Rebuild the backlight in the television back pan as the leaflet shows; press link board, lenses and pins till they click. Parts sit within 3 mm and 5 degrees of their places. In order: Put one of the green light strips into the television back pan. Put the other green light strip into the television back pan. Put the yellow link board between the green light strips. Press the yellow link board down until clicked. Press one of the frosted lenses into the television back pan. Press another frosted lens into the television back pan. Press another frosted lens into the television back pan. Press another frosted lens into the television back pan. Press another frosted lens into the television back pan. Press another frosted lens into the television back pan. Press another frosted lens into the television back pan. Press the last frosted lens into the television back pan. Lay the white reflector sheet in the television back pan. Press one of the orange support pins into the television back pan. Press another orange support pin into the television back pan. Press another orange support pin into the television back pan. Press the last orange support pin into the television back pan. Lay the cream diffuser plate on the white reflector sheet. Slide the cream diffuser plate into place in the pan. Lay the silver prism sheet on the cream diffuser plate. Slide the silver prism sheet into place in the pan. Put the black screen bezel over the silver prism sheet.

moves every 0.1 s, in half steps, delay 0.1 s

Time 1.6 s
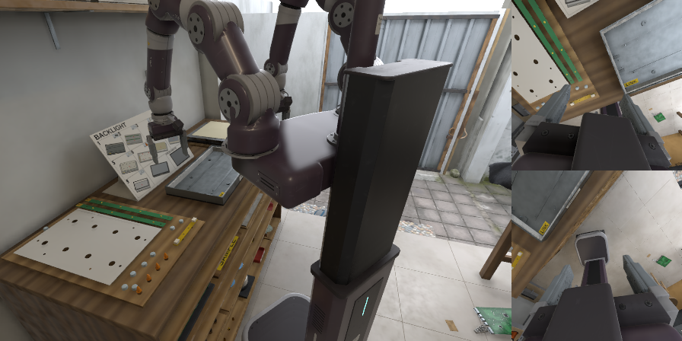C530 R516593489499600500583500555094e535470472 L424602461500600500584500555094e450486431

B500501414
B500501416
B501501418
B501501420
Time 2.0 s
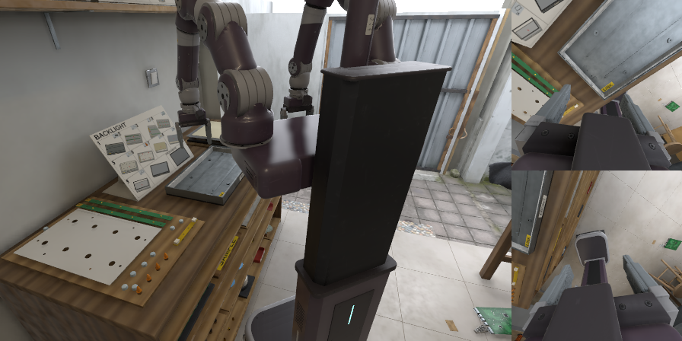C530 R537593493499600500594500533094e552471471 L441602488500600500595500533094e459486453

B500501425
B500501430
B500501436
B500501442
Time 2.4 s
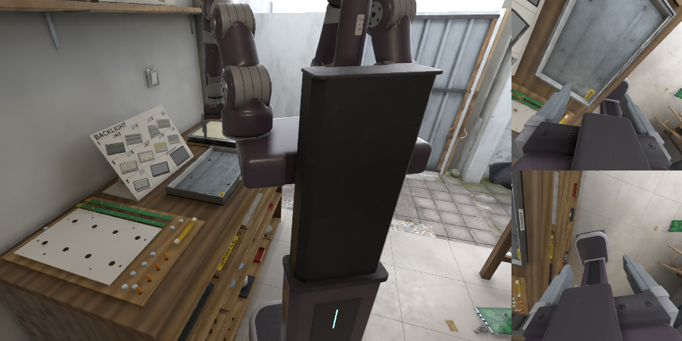C530 R556593492500600500599500512094e565471467 L460602508500600500599500512094e471486469

B500500449
B500500456
B500500465
B500501474
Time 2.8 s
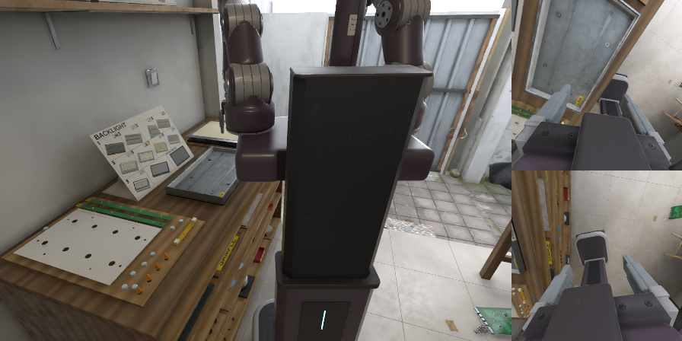C530 R566593489500600501600500499094e574471463 L474602517500600500600500499094e482486479

B500501482
B500500491
hold
hold
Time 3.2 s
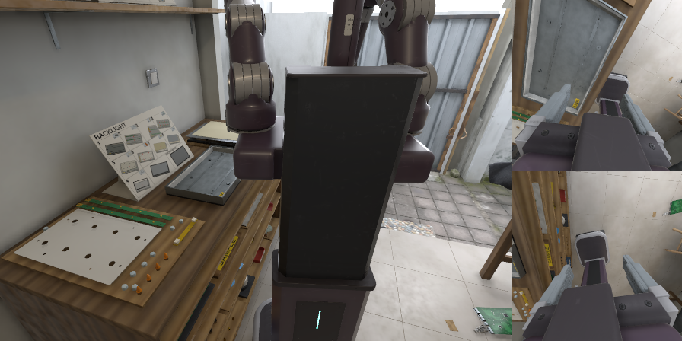C530 R571593487500600501600500494094e578471460 L481602521500600500600500493094e486486482

L479506482500492500496
L454514465500482500490
L432522450500474500500
L421526443500470500494
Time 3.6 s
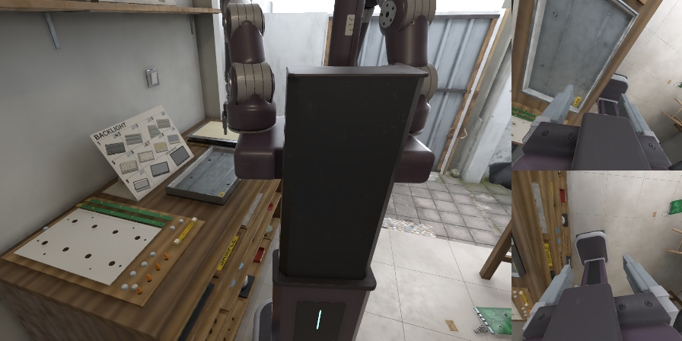C530 R571593487500600500600500494094e578471461 L474604516500600500600500502084e483486482

L415528438500468500500
L413528437501468502493
L415530436501468502500
L415530436499468503494
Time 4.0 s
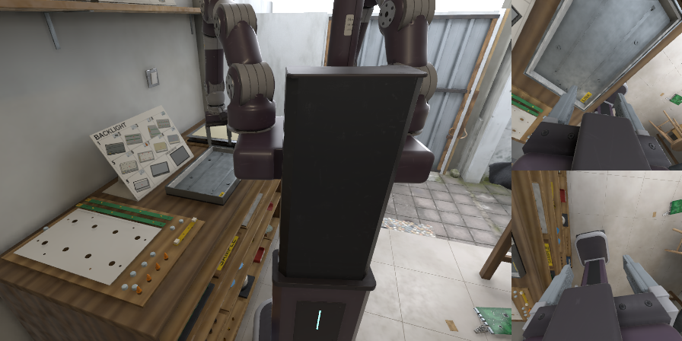C530 R571593487500600500600500494094e578471461 L456611504500600501597499524071e470489479

L414530435499466503500
L413528437501466502494
L413528437501468502500
L413530437498468501494
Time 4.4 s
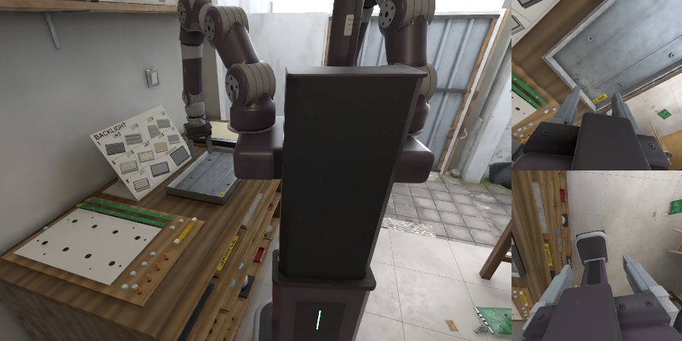C530 R571593487500600500600500494094e578471461 L438617491501600501589499546059e455493473

L413530437498468501500
L413528437499466503493
L413528437499466503500
L411530438499468503494
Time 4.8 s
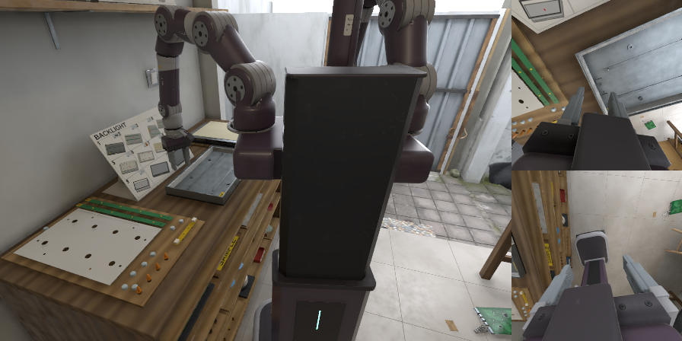C530 R571593487500600501600500494094e578471461 L422623480501600500577499563046e441500464

L411530438501468502500
L411528438501466502494
L413528437499466503500
L413530437499468503494
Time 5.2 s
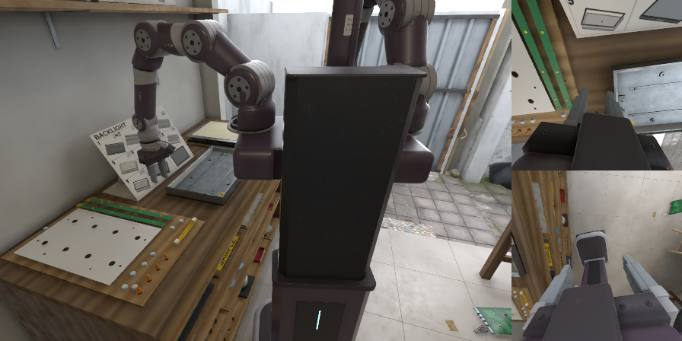C530 R571593487500600501600500494094e578471461 L401630466501600501558499582034e429509454

L414530441499470503500
L420532445499470503497
L432536451499474503500
L446540461499480503500
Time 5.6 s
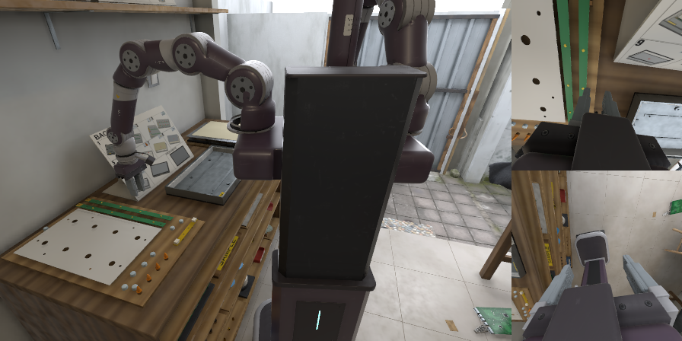C530 R571593487500600501600500494094e578471461 L384637454501600500538499592025e421520444

L466540476499488503500
L483536489501494502500
L494520496
L499506498
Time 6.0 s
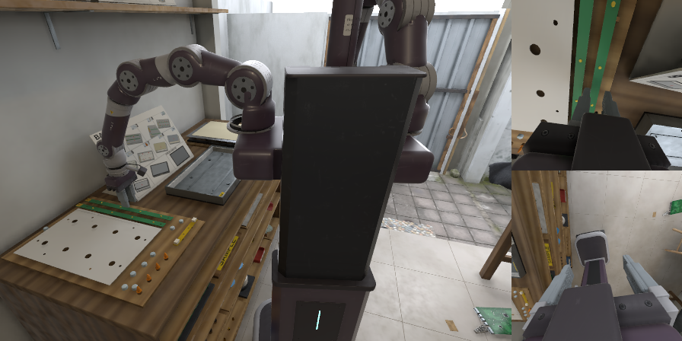C530 R571593487500600501600500494094e578471461 L378645449501600500531499595025e418531440

hold
hold
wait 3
L502496499
hold
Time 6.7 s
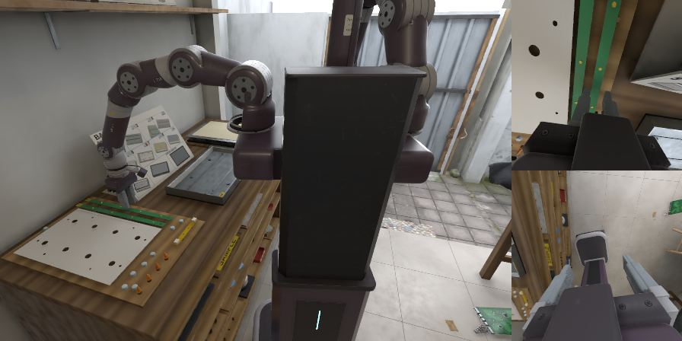C530 R571593487500600501600500494094e578471461 L378646449500600500531500595025e418532439

L504496499
hold
hold
L501512497
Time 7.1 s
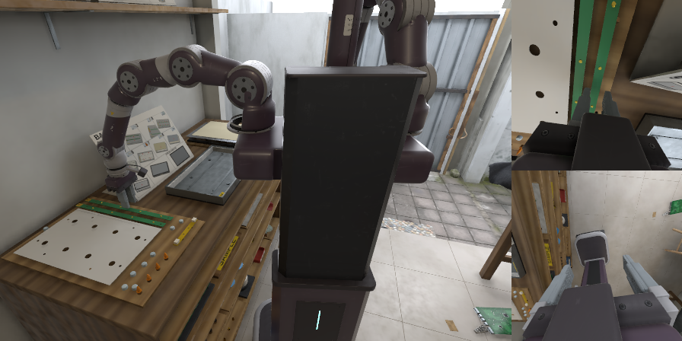C530 R571593487500600501600500494094e578471461 L378646449500600500531500595025e418532440

L501524496498500501500
L501526496
L501520497
L502510499
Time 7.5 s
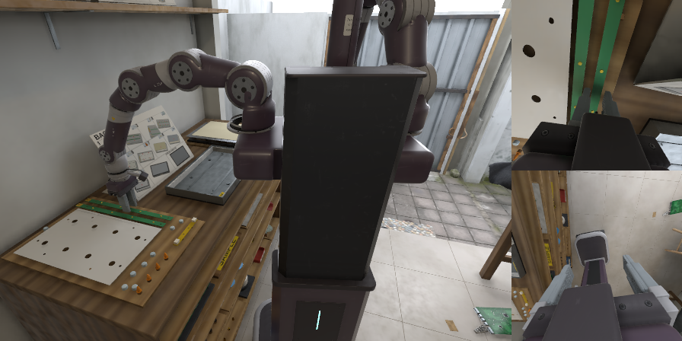C530 R571593487500600501600500494094e578471461 L378650449500600499531500595025e418536440

L502502499
hold
L501498497501500502475
hold
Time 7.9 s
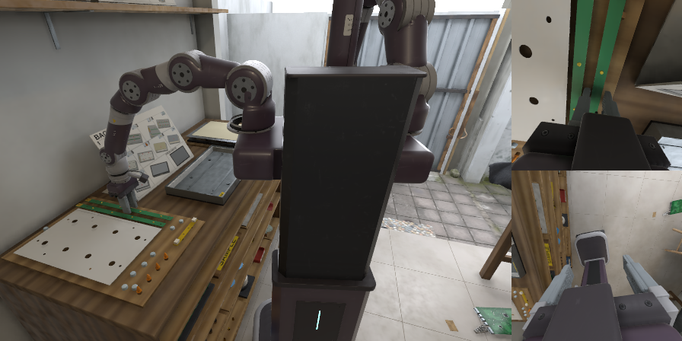C530 R571593487500600501600500494094e578471461 L378651449500600500531500595025e418538440

hold
L502498499
L502494499
L502470499
L504446501
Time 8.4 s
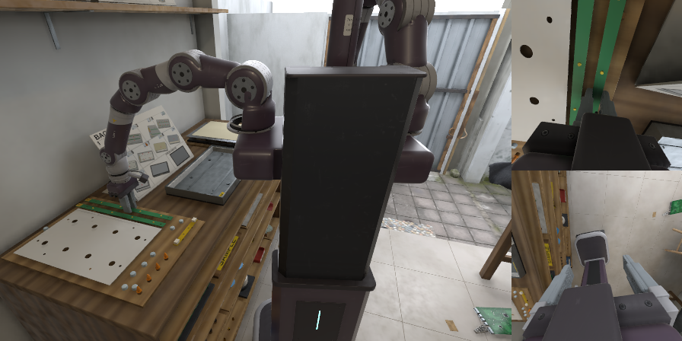C530 R571593487500600501600500494094e578471461 L378651449499600500531500595017e418537440

L515434501499492498500
L528440503499482498500
L543462513499472498500
L553484526499466498500
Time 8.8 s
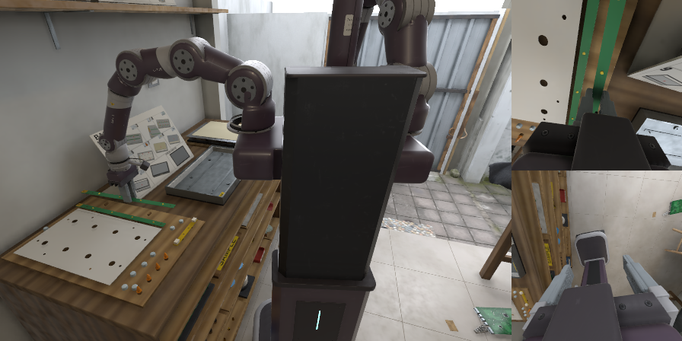C530 R571593487500600501600500494094e578471461 L381639450499600500523501597017e419525440

L559498541500462500500
L559498554500462500500
L562500563502464499500
L564500569502464499500
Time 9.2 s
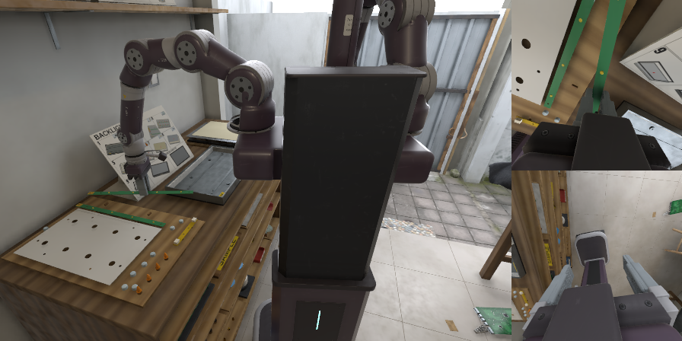C530 R571593487500600501600500494094e578471461 L393638459499600499496501600017e423519447

L564498575502464499500
L564498580499462498500
L563500584500462500500
L562500588502464499500
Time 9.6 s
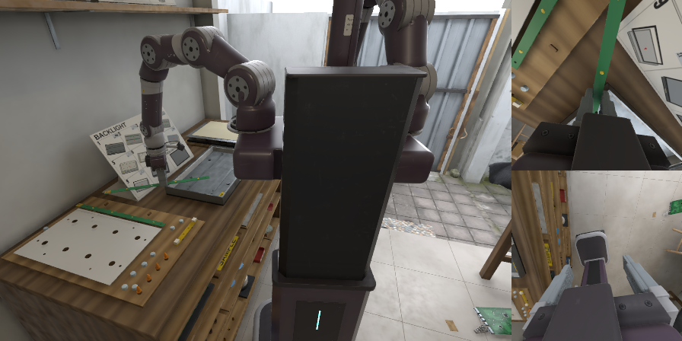C530 R571593487500600501600500494094e578471461 L406639475500600499469501595017e430518459

L562498588502464499500
L560498589502464499500
L559500590502464499500
L557500590502464499500
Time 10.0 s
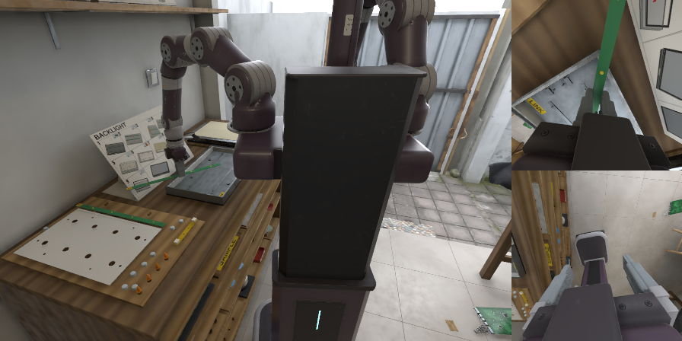C530 R571593487500600501600500494094e578471461 L418639494500600499446501584017e439518472

L555500587502462499500
L552498582502462499500
L548498577503464501500
L544498572503464501500
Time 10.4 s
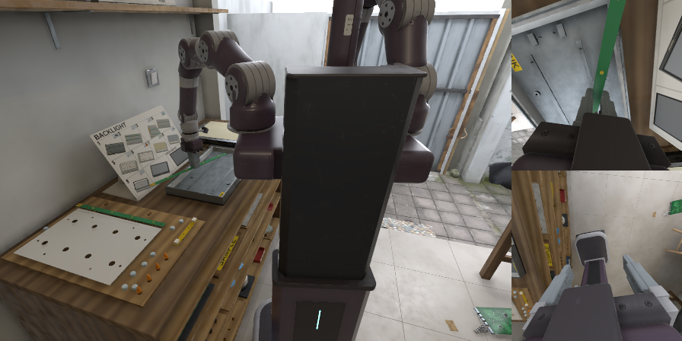C530 R571593487500600501600500494094e578471461 L429639512500600499425500566017e449521483

L539500565500464500500
L532500557500464500500
L523500543502464499500
L518504528503468501500
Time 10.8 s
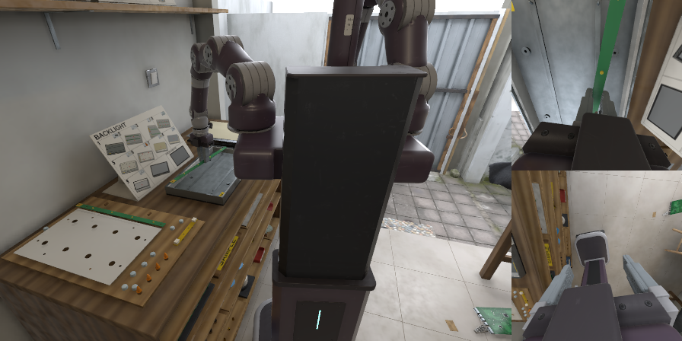C530 R571593487500600501600500494094e578471460 L437640525500600499410500544017e456525489

L509518514503478501500
L505528502
L502522499500498500500
hold
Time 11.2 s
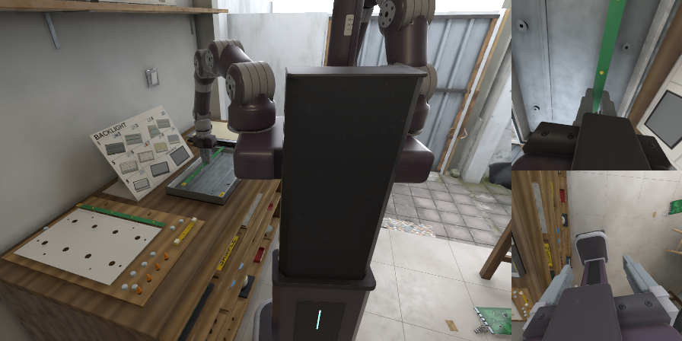C530 R571593487500600501600500494094e578470460 L438644528500600500405500532017e458530491

hold
hold
hold
hold
hold
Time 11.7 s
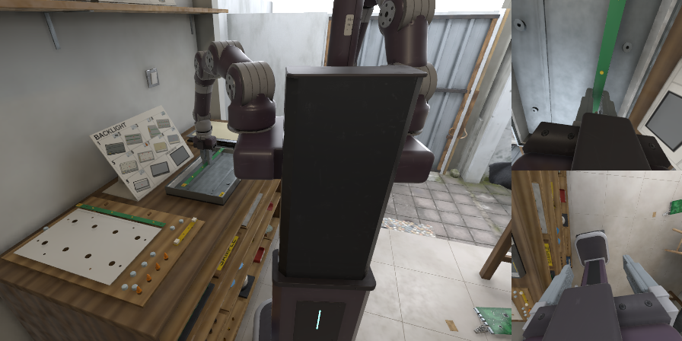C530 R571593487500600500600500494094e578471460 L438645528500600500405500532017e458531491

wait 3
L503496497
hold
hold
L501498497
L501500497
L500510500502498499500
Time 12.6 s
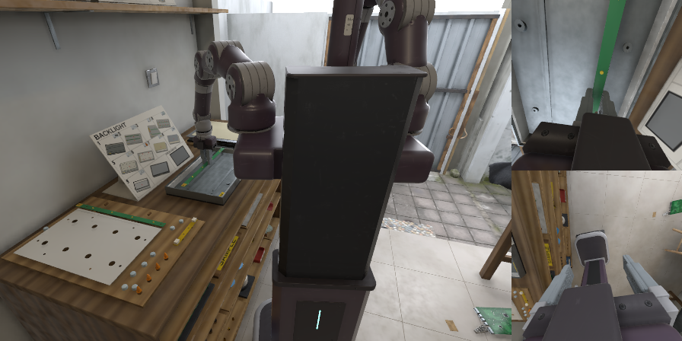C530 R571593487500600500600500494094e578471460 L438645528500600500405500532017e458531491

L499518503
L499522503
L498520501503500501500
L501516497
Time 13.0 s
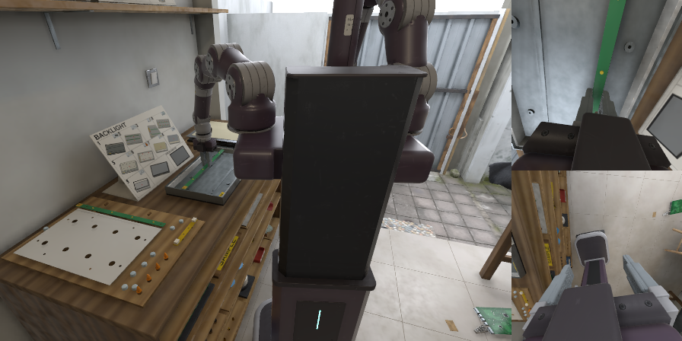C530 R571593487500600501600500494094e578471460 L438648529500600500405500531017e458535491

L502512499
L502512499
L501512497
hold
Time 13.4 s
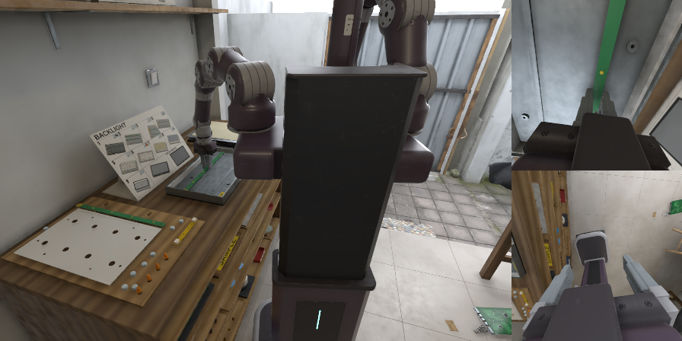C530 R571593487500600501600500494094e578470460 L438652529500600501405500531017e458539491

hold
hold
L503500497500500500511
L503496497
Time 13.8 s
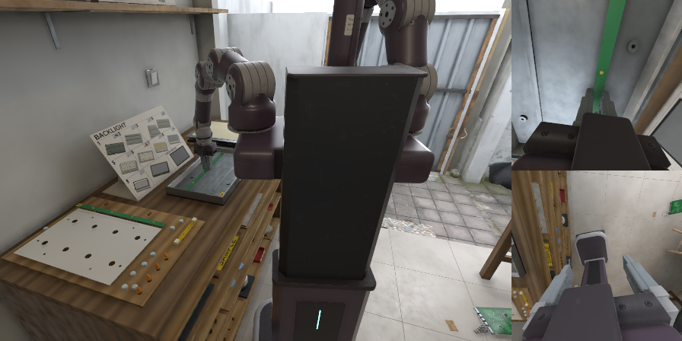C530 R571593487500600501600500494094e578471461 L438653529500600501405499531017e458539491

L501472496
L496446489500504500500
L483432468500514500500
L469436447500526500500
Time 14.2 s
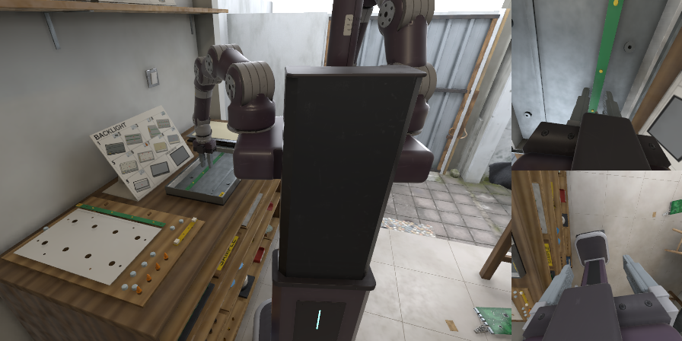C530 R571593488500600500600500494094e578471461 L438649528500600501405499532028e457534491

L460456433500532500500
L457478424499536498500
L454492423497538499500
L453496425498538501500
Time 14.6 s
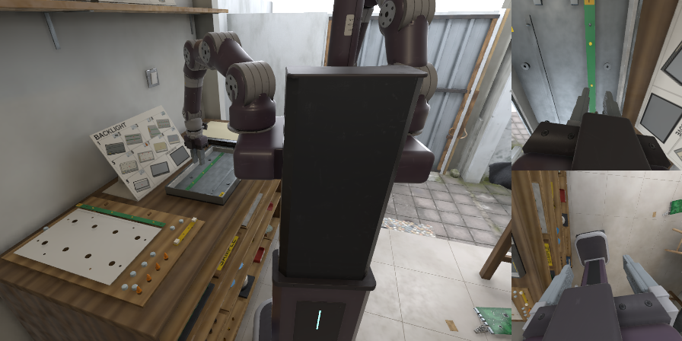C530 R571593487500600500600500494094e578471461 L431639518500600501413499548028e451522484

L457498424498536501500
L456496422500536500500
L454496423500536500500
L455498425500536500497
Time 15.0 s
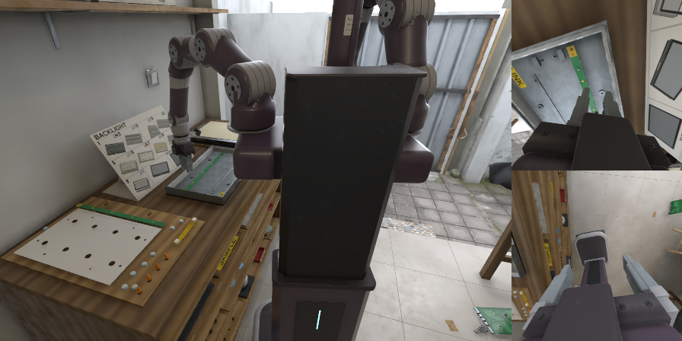C530 R571593487500600500600500494094e578471461 L420639500500600501431500572028e442519476

L455498425499536503497
L455498425499538503500
L455498425498538501500
L455498425500536500500
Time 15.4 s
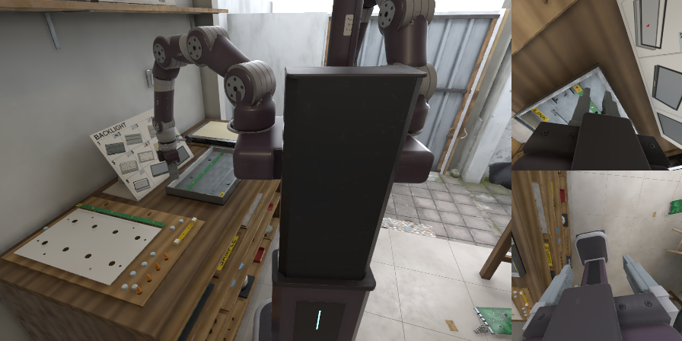C530 R571593487500600500600500494094e578471461 L410639485500600501453499588025e434518466

L455498425500536500500
L456498427498536501500
L456498427498536501500
L455496425501536502500
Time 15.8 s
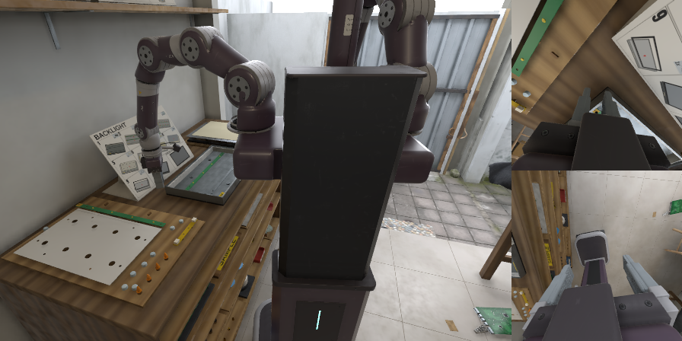C530 R571593487500600500600500494094e578471461 L400639469501600501478499597025e427519455

L455496425501536502500
L453498425498536501500
L456500427498536501500
L457502430499536503500
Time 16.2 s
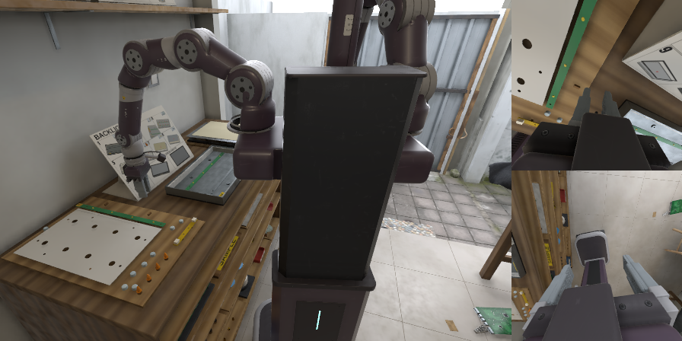C530 R571593487500600500600500494094e578471461 L390639454501600501504499600025e422520443

L461508437499532503500
L466516446498528501500
L477526464500518500500
L489530481500508500500
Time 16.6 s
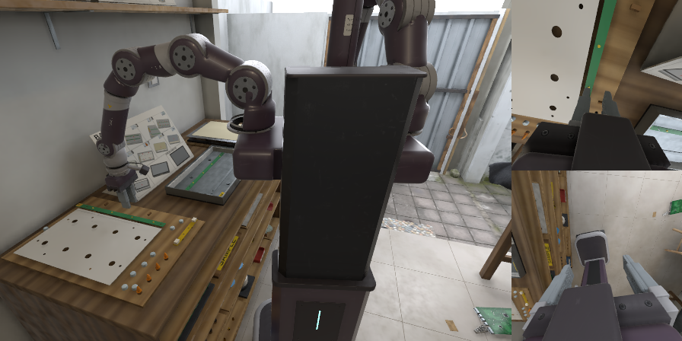C530 R571593487500600501600500494094e578471461 L382641441500600500527500596025e419524434

L497520492
L501506497499502503500
L502498499
hold
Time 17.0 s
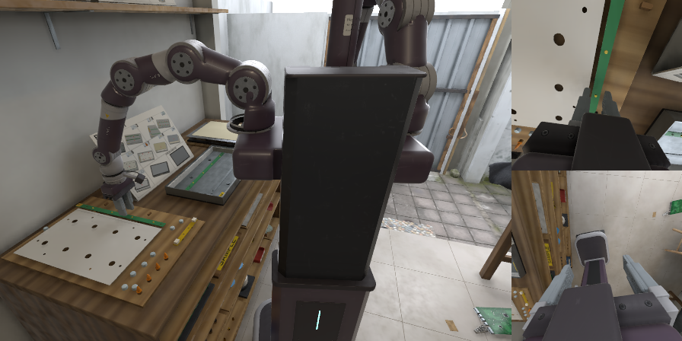C530 R571593487500600501600500494094e578471461 L380645438501600500531500595025e418529432

hold
hold
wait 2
L503498501
hold
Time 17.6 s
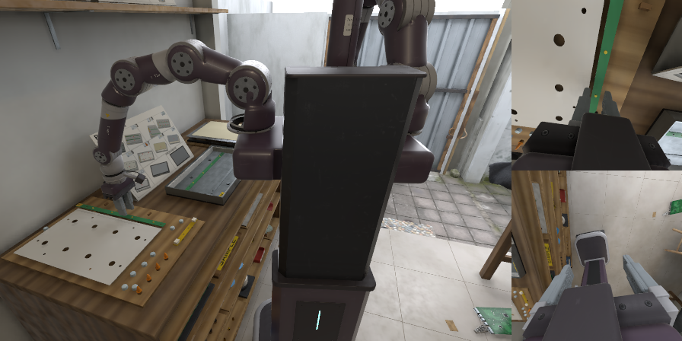C530 R571593487500600501600500494094e578471461 L380645438500600500531500595025e418529433

hold
hold
L502514499
L502528499
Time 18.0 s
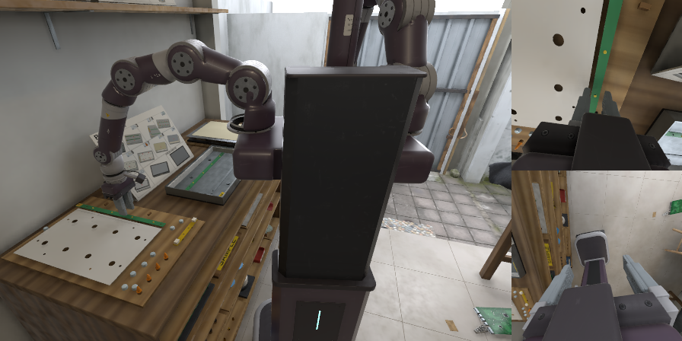C530 R571593487500600501600500494094e578471461 L380645438500600500531500595025e418529433

L502530499
L502524499
L504514499
hold
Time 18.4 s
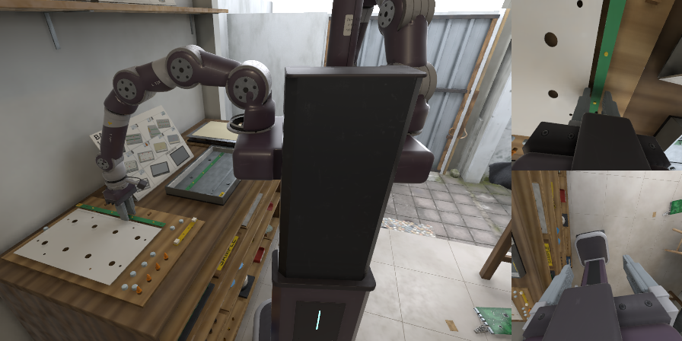C530 R571593487500600501600500494094e578471461 L380652438500600500531500595025e418535433

hold
hold
L502498499500500500475
hold
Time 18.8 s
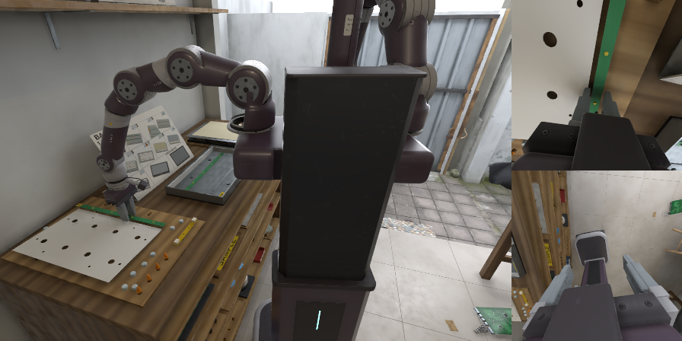C530 R571593487500600501600500494094e578471461 L380652438500600500531500595025e418535433

hold
hold
L502494499
L502470499
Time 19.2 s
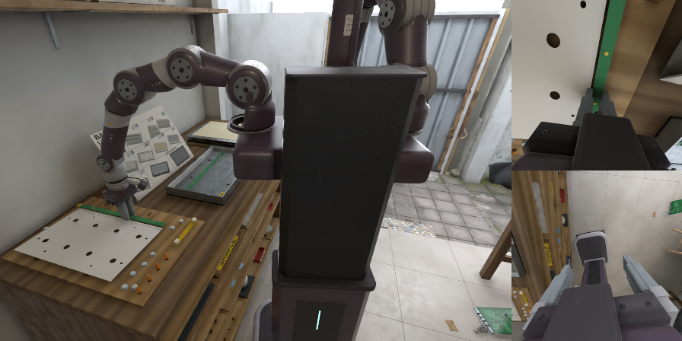C530 R571593487500600501600500494094e578471461 L380652438500600500531500595017e418535433

L505444502
L515434514500492500500
L531440529500484500500
L545464544499474498500
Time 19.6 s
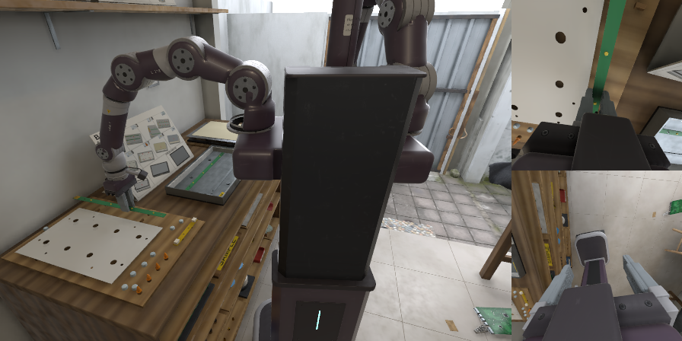C530 R571593487500600501600500494094e578471461 L382642440499600500527500596017e419526434

L554484553501466497500
Re499500498 L560498558502462499500e512480547
L561498561500462500500
L567498566500460500500
